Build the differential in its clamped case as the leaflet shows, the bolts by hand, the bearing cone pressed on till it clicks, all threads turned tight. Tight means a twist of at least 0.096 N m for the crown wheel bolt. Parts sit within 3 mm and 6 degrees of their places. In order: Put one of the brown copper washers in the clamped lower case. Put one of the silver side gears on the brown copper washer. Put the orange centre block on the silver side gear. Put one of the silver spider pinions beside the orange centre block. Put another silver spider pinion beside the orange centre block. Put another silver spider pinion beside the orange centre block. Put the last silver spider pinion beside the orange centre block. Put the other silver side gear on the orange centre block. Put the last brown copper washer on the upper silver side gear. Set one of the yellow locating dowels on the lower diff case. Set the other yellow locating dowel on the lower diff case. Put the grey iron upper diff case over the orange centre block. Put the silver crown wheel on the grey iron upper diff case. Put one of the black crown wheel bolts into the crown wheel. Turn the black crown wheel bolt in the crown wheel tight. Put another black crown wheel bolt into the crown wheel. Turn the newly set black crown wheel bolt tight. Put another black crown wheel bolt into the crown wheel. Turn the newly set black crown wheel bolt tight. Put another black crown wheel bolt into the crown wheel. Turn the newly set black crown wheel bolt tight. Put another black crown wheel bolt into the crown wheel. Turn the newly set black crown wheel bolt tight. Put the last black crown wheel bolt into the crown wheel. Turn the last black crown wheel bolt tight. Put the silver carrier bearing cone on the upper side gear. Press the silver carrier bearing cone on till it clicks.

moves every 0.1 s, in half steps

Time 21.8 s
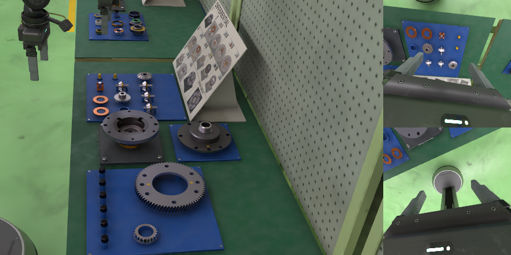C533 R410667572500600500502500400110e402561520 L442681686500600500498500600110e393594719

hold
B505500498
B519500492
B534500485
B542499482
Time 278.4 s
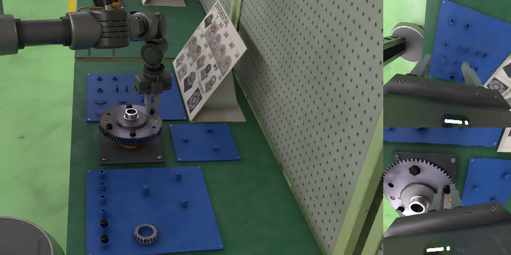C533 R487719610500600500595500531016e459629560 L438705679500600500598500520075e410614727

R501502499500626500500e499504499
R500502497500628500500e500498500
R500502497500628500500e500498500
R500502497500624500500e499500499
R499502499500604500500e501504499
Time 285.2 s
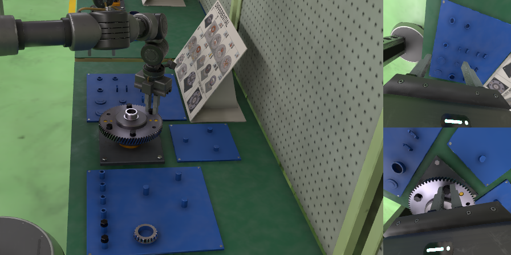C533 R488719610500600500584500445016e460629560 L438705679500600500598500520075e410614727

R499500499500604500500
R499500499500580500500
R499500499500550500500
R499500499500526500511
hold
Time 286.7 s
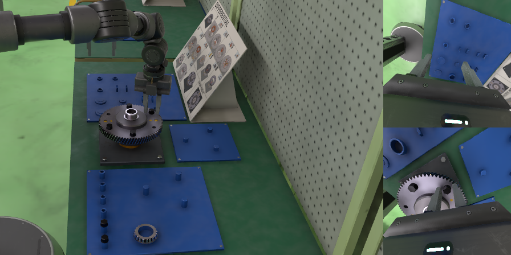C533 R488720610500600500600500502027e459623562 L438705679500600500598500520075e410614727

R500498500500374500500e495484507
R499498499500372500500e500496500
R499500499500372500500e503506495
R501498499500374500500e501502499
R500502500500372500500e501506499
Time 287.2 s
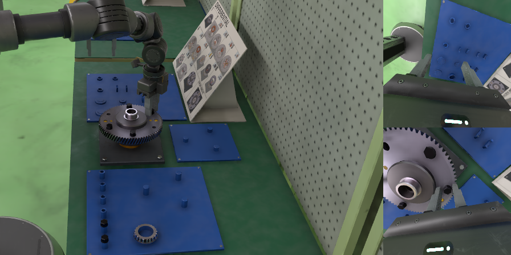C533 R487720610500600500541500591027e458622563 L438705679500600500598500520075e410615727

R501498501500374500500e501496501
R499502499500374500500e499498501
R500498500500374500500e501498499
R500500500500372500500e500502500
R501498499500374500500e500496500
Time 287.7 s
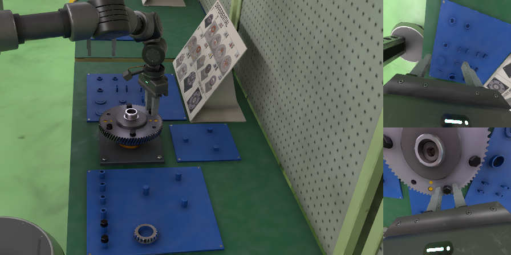C533 R488720610500600499436500577027e458622563 L438705679500600500598500520075e410615727

R500500500500372500500e500498500
R500500500500372500500e500498500
R500500500500374500500e500500500
R500498500501372501500e502502496
R499500499501376501500e500504497
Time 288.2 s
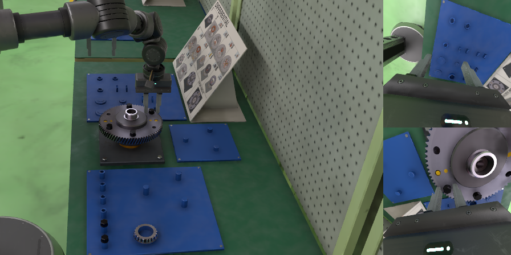C533 R488719610500600500403500475027e458622563 L438705679500600500598500520075e410614727

R499500499500396500500
R500498500500422500500
R499502499500452500500
R500500500500474500483
hold
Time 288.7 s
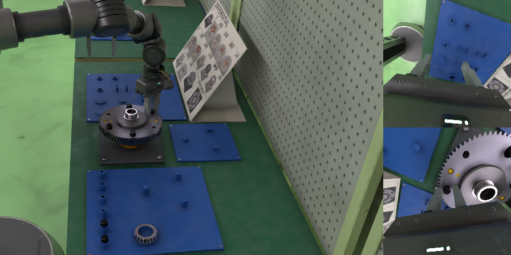C533 R488720610500600500436500423027e458620563 L438705679500600500598500520075e410615727

hold
hold
hold
hold
R500500500500500500494
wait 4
R500500500500550500500
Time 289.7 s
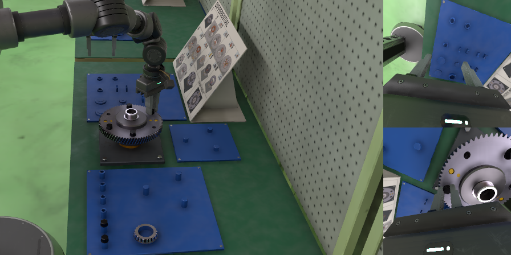C533 R488719610500600500435500424016e458619563 L438705679500600500598500520075e410615727

R500500500500600500500
R500500500500626500500
R500500500500626500500
R500500500500626500500
R500500500500626500500
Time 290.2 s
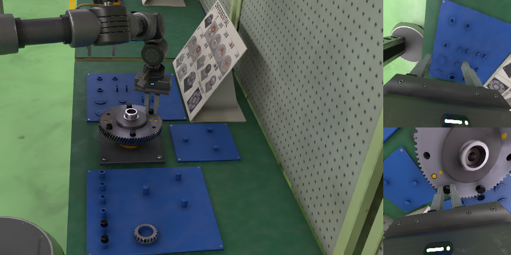C533 R488719610500600500403500523016e459627561 L438705679500600500598500520075e410615727

R500500500500628500500
R500500500500628500500e503510500
R500500500500626500500e499494501
R500500500500626500500
R500500500500628500500e499500499
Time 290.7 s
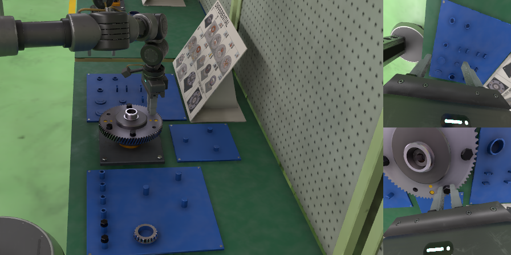C533 R487720610500600500479500598016e459630560 L438705679500600500598500520075e410614727

R501500499500628500500e500496500
R501500499500626500500e501494501
R501500499500626500500e500498500
R501500499500626500500e499500499
R501500499500628500500e499500499
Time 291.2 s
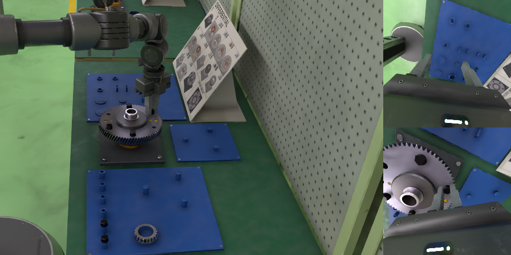C533 R487720610500600500579500561016e459629560 L438705679500600500598500520075e410614727

R501500499500626500500e500500500
R501500499500628500500e500500500
R501500499500628500500e500498500
R501500499500628500500e501498501
R500500497500626500500e501500499
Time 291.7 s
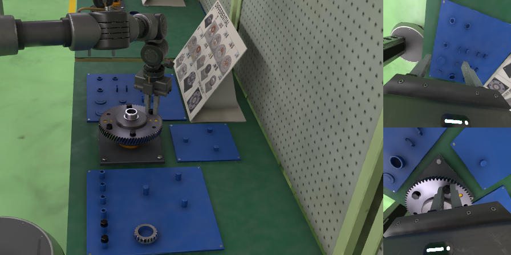C533 R488720610500600500589500455016e459629561 L438705679500600500598500520075e410614727

R499500499500622500500e501502499
R499500499500604500500
R499500499500580500500e501500501
R499500499500550500500
R499500499500526500511
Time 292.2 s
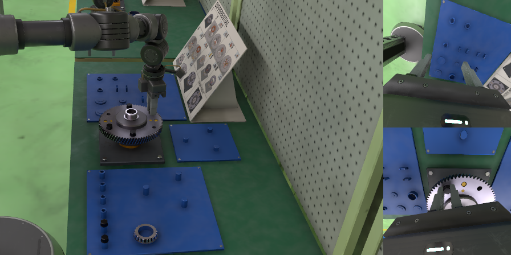C533 R488720610500600500537500407016e459630560 L438705679500600500598500520075e410614727

hold
hold
R500500500
R500500500500492500500
R500500500500450500500
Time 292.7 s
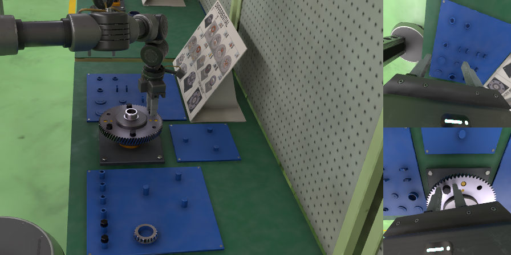C533 R488720610500600500540500408027e459630560 L438705679500600500598500520075e410614727

R500500500500404500500
R500498500500378500500e497466508
R499500501500374500500
R500498500500374500500
R500498500500374500500e495482507
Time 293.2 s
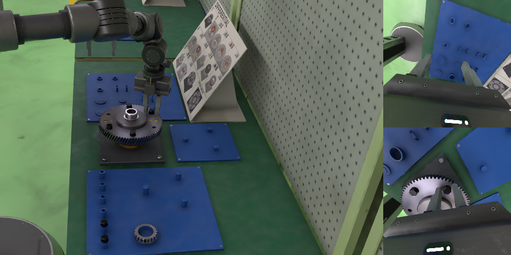C533 R488720610500600500600500491027e459623562 L438705679500600500598500520075e410614727

R500498500500372500500e499494501
R499502499500374500500e499498501
R500500500500372500500e501502499
R500498500500372500500e501502499
R499500499500372500500e499500501
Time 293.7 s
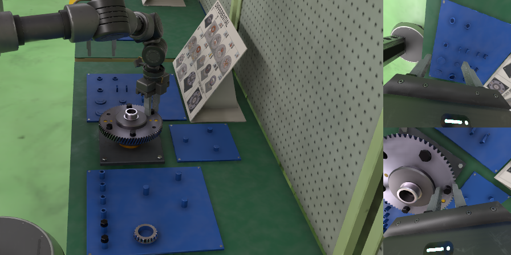C533 R487720610500600500551500586027e458623562 L438705679500600500598500520075e410615727

R501498499500374500500e501498499
R500500500500374500500e501496501
R500502500500372500500e501500499
R500500500500372500500e501496499
R500500500500372500500e500502500
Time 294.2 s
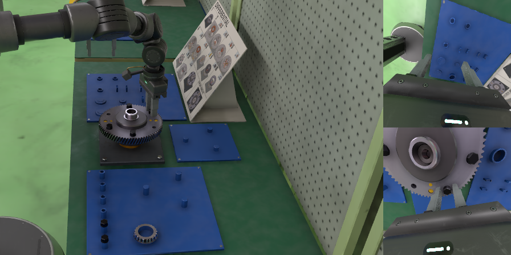C533 R487720610500600500444500583027e458622563 L438705679500600500598500520075e410615727

R501496499500374500500e501496499
R499500499500374500500e500500500
R500502500500374500500e501502499
R500500500500374500500e499500501
R500500500500372500500e500502497
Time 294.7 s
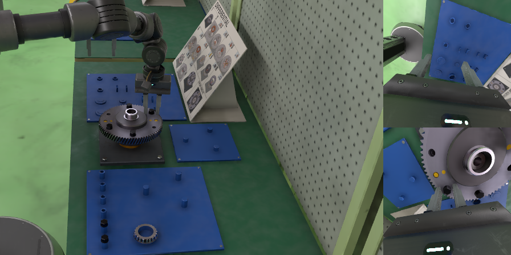C533 R488720610500600500401500486027e458622563 L438705679500600500598500520075e410615727

R500498500500376500500e499498501
R499500499500396500500e499498501
R500498500500420500500
R499504499499452501500
R500498500500474500483
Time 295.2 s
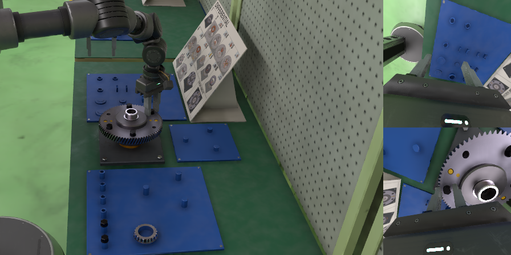C533 R488720610500600499435500424027e458621563 L438705678500600500598500520075e410614727

hold
hold
hold
hold
hold
R500500500501550501494
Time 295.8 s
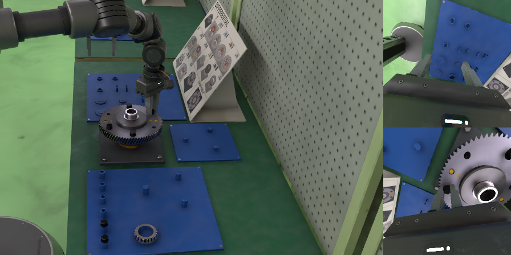C533 R488720610501600500436500423016e458620563 L438705679500600500598500520075e410614727

R500500500501600501500
R500500500500624500500
R500500500500626500500
R500500500500628500500
R500500500500626500500
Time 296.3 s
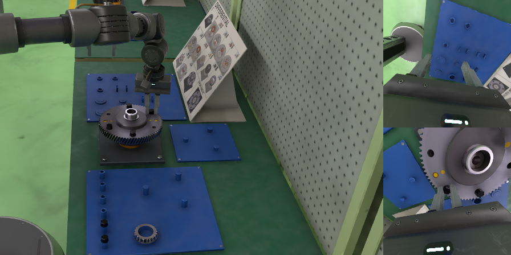C533 R488720610500600500401500512016e459627561 L438705679500600500598500520075e410614727

R500500500500628500500e502520496
R500500500500626500500e501508499
R500500500500628500500e503502500
R500500500500628500500e499496499
R501500499500628500500e499494499
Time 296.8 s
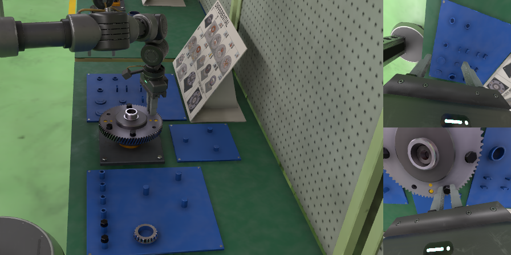C533 R487720610500600500468500595016e459630560 L438705679500600500598500520075e410615727

R501500499499628499500
R501500499499628499500e501506501
R501500499500628500500e500494500
R501500499500626500500e499490501
R501500499499626499500e497498503
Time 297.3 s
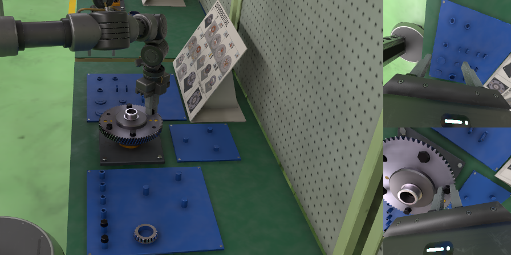C533 R487720610500600500572500569016e459629561 L438705679500600500598500520075e410614727

R501500499500626500500e503504500
R501500499500628500500e499500499
R501500499500626500500e500496500
R500500497500628500500e501498499
R500500497500628500500e501500499
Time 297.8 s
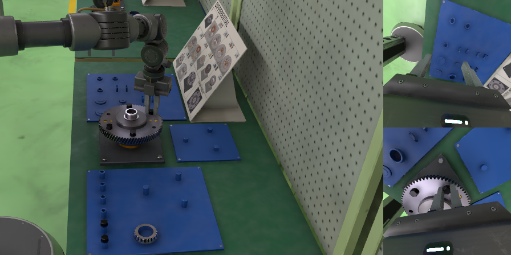C533 R488720610500600500594500465016e459630560 L438705679500600500598500520075e410615727

R500500497500624500500
R499500499500604500500e501502501
R499500499500580500500
R499500499500548500500
R499500499500526500511
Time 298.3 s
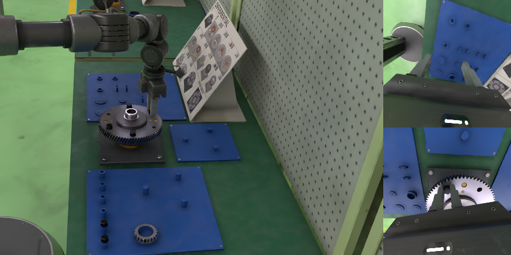C533 R488720610500600500539500408016e459631560 L438705679500600500598500520075e410614727

hold
hold
hold
R500500500500492500500
R500500500500450500500e500480506
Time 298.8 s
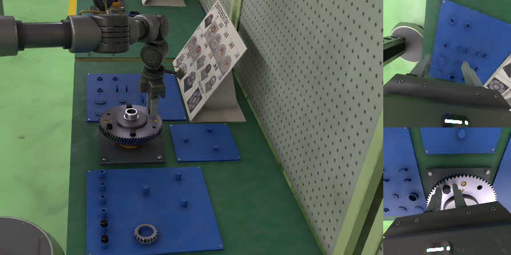C533 R488720610500600500537500407027e459631560 L438705678500600500598500520075e410614727

R500500503500404500500
R499498501500378500500
R499500499500374500500
R501498499500372500500
R500500500500372500500
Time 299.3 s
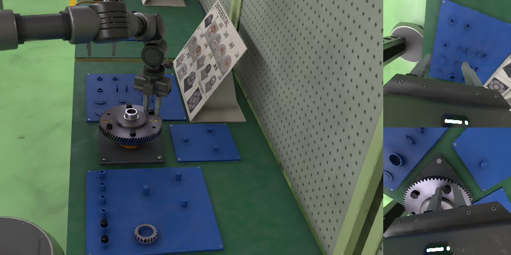C533 R488720610500600500598500480027e459624562 L438705679500600500598500520075e410614727

R500500500500374500500e497484505
R499498499500374500500e499498499
R500498500500374500500e502504496
R500498500500372500500e500500500
R500500500500372500500e498496504
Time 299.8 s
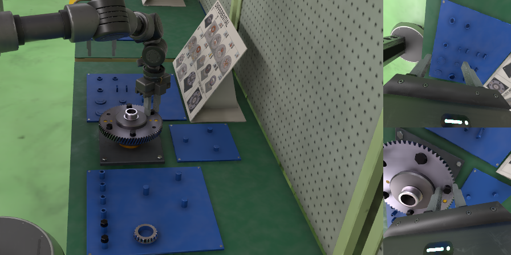C533 R488720610500600500561500579027e458623562 L438705679500600500598500520075e410615727

R500500500500372500500e500494503
R500500500500374500500e501504499
R500500500500374500500e501502499
R501500499500372500500e500500500
R500500500500372500500e501500499
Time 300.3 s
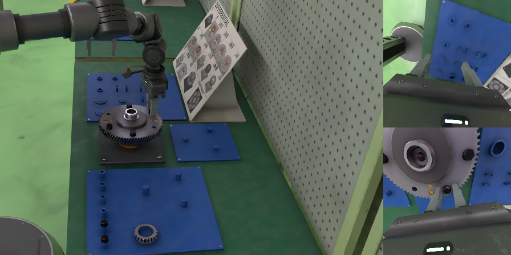C533 R488720610500600500455500589027e458622563 L438705679500600500598500520075e410615727

R499500499500372500500e500498500
R500498500500374500500e501498499
R500498500500374500500e501500499
R500502500500374500500e501502499
R500500500500372500500e500498500
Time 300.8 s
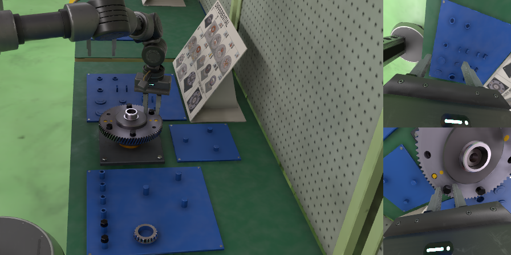C533 R488720610500600500400500497027e458622563 L438705679500600500598500520075e410615727

R500500500500376500500e503500497
R499498499500398500500e502502496
R500500500500422500500
R500500500499452501500
R500498500499474501483
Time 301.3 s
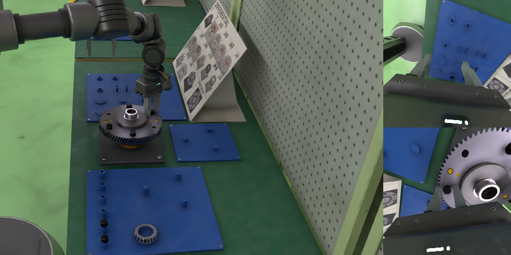C533 R488720610500600500433500426027e458622563 L438705678500600500598500520075e410615727

R500500500500490500500
hold
hold
hold
hold
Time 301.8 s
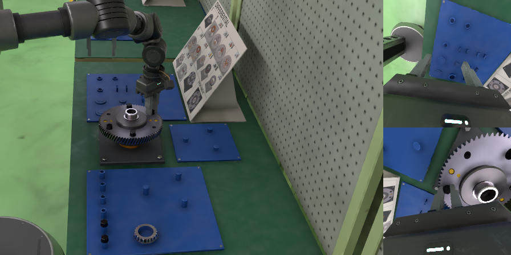C533 R488720610500600499437500423016e458621563 L438705679500600500598500520075e410615727

R500500500500546500494
R500500500500592500500
R500500500500616500500
R500500500501618499500
R500500500501618499500
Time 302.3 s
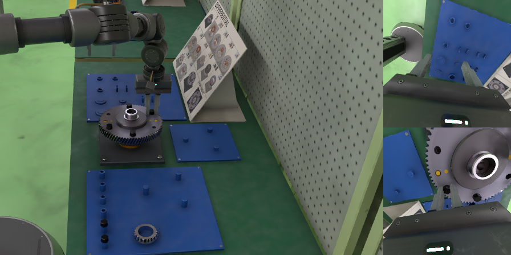C533 R488720610500600500400500494016e459626562 L438705679500600500598500520075e410615727

R500500500500618500500
R500500500500618500500e500520497
R500500500501618499500e503506495
R500500500500618500500e499500499
R500500500500618500500e501498501
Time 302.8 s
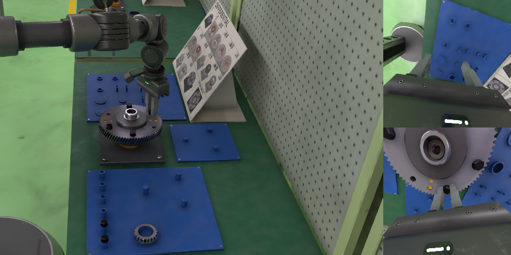C533 R488720610500600500445500583016e459630561 L438705679500600500598500520075e410615727

R500500500500618500500e500496500
R500500500500616500500e501496501
R500500500499616499500
R500500500500618500500e501506499
R500500500500618500500e500500500
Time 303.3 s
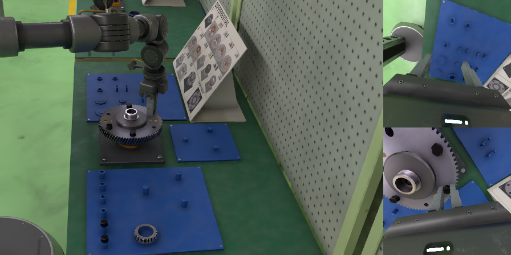C533 R488720610500600500543500590016e459631560 L438705678500600500598500520075e410615727

R500500500500616500500e500496500
R500500500500618500500e500498500
R500500500500614500500e500500500
R500500500500606500500e500498500
R500500500500592500500
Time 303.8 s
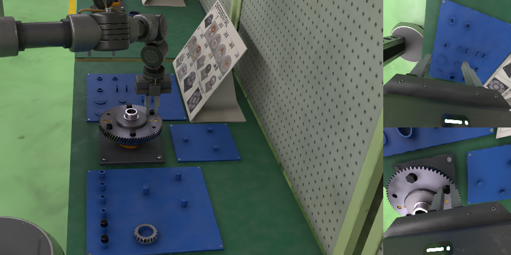C533 R488720610500600500599500514016e459630560 L438705678500600500598500520075e410615727

R500500500500580500500e500500500
R500500500500572500500
R500500500500562500500e501502501
R501500499500548500500e500498500
R500500497500530500500
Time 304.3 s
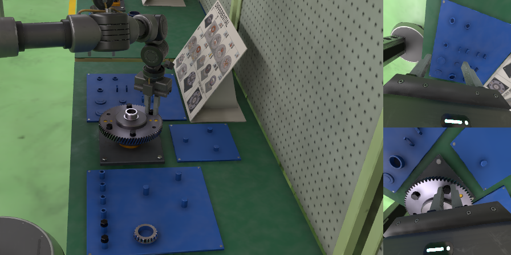C533 R488720610500600500593500463017e459630560 L438705679500600500598500520075e410615727

hold
hold
hold
R500500500500502500510
R500500500500502500509
hold
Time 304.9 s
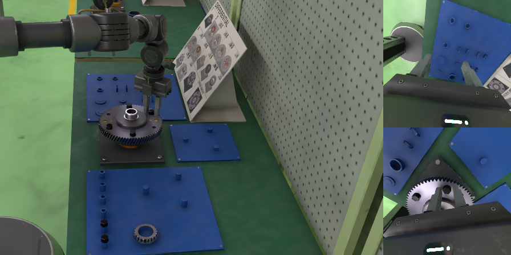C533 R488720610500600500592500460026e460630560 L438705679500600500598500520075e410615727

hold
hold
hold
R500474500
R499450496500498500500e503448492
R494434473500484500500
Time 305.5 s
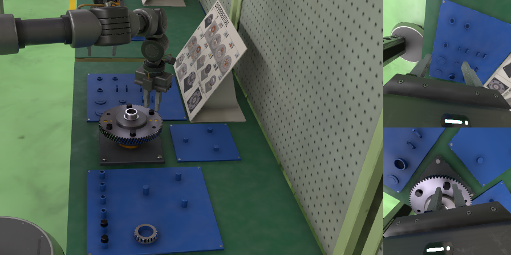C533 R488714610500600500592500461026e460626559 L438705679500600500598500520075e410615727

R487436444500468500500
R482458411500448500500
R478484385499432501503
R474500373499424501500e512466376
R473502374500424503500
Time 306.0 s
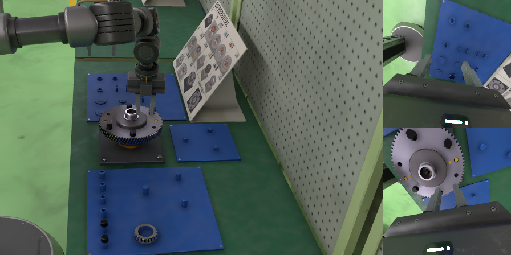C533 R483707585501600500599499512029e465614535 L438705678500600500598500520075e410615727

R473500374499424501500
R473498374499424501500
R473500374500424500500
R473502371501424501500e474478384
R474502373499424501500
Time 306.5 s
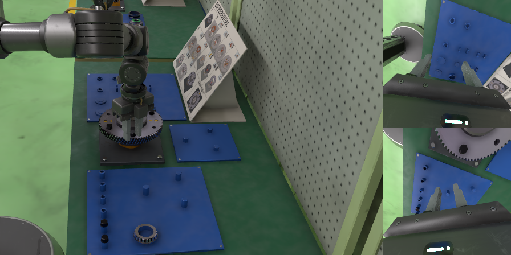C533 R476707552500600500570499572029e461608504 L438705678500600500598500520075e410615727

R474498375499424501503
R473500377499424501500e454506383
R473500377500424500500e446516382
R473500374500424500500e437522385
R474502375500424500500e430526389
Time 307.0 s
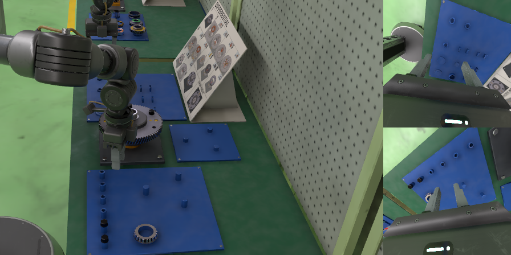C533 R469707520500600500510500600032e448609474 L438705678500600500598500520075e410615727

R477514384499424501500
R479532395499424501500
R482556414500424500500e451552442
R485576433499428499500e463566455
R490574453499442499500e477562475
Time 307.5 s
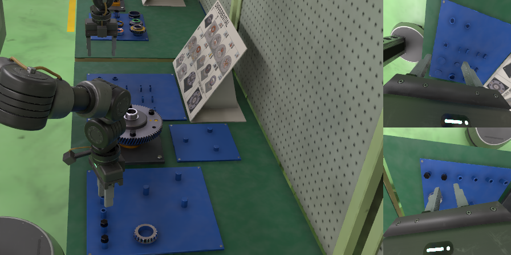C533 R465720498500600500448500585032e434620455 L438705678500600500598500520075e410615727

R496558471500458500500e489544488
R496532487500478500500
hold
R499500501
hold
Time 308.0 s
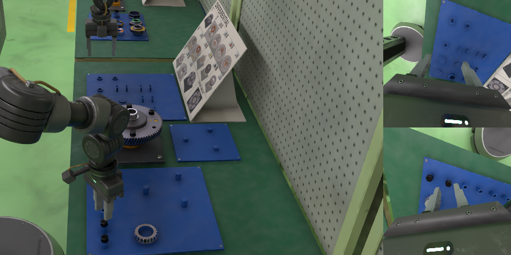C533 R464726495500600500437500577032e432626454 L438705679500600500598500520075e410615727

hold
R501516504
R501530507
R500540506
R501538504
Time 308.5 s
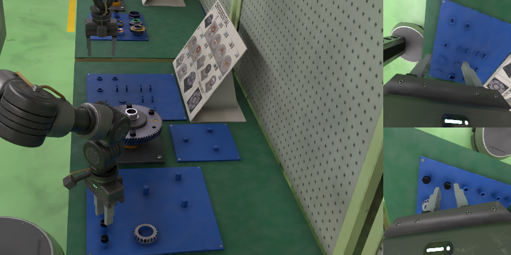C533 R464732496500600500437500578032e434628455 L438705679500600500598500520075e410615727

R499532501
R500520500
R500510500
hold
hold
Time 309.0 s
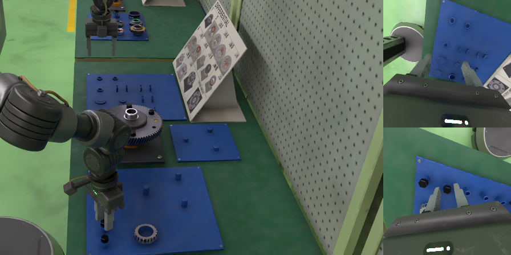C533 R464736496500600500437500577032e435631456 L438705678500600500598500520075e410615727

R500498500500500500468
hold
hold
hold
hold
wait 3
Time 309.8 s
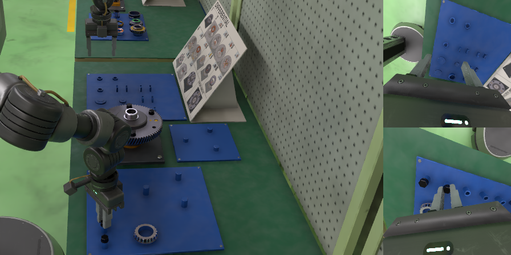C533 R464735496500600500437500577016e435631456 L438705678500600500598500520075e410615727

R500482500
R500462500
R500444500
R499430501
R499404501e482448486
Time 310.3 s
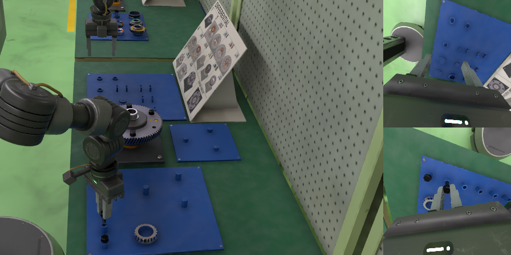C533 R464725496500600500437500577016e433626454 L438705678500600500598500520075e410615727

R500386506500498500500e482440489
R499388525499486501500e498442504
R494406554499468501500e520448525
R491444589499446501500
R491480616499430501500
